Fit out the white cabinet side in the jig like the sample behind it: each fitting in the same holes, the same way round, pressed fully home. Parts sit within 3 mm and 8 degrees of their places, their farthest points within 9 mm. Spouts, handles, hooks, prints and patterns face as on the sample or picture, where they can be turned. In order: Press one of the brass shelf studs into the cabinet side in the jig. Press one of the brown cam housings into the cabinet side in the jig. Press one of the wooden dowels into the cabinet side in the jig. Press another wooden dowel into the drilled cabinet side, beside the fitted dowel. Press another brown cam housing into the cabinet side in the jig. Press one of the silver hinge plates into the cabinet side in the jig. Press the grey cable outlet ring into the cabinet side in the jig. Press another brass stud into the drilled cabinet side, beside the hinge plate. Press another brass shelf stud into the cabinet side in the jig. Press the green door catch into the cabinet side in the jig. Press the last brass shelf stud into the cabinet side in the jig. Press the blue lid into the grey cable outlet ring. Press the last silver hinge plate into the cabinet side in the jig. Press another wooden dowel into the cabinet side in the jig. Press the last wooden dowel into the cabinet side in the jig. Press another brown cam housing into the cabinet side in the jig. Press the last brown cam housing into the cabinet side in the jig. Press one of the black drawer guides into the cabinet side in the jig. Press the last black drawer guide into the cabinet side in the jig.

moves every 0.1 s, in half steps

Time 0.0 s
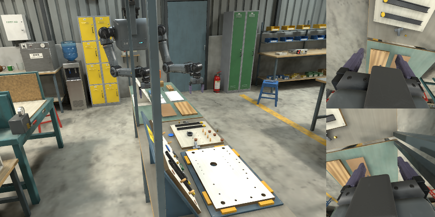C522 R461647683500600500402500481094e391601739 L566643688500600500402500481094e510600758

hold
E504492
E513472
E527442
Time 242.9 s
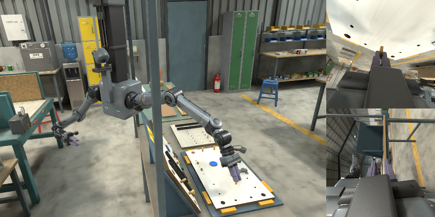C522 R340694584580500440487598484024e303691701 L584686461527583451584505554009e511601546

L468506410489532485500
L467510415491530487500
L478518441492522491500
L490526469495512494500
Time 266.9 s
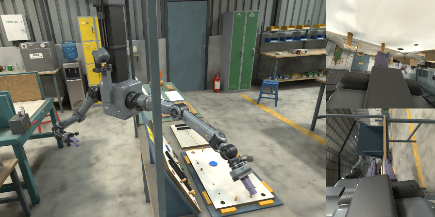C522 R341694583580500440488598484024e303690701 L598691447540563434586500552000e518626547

hold
hold
hold
L494522514506500503500
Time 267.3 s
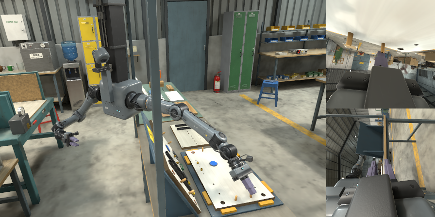C522 R341694583580500440488598484024e303690701 L598691447540563433586500551000e518626547

L499506501504500502524
L500496500503498500500
L500486500
L499484501
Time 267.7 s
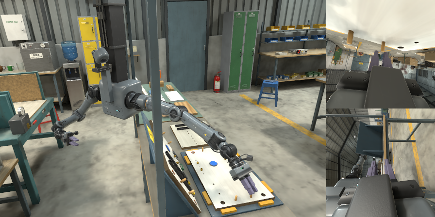C522 R340694584580500440487598484024e303690701 L598689447540564434586500552022e518628547

L500486503
L501494504
L500500503
hold
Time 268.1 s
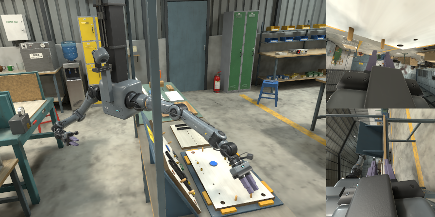C522 R340694585580500440487598484024e303690701 L598688447540564434586500552024e518625547

hold
hold
hold
L498510504
L496520507e499498499
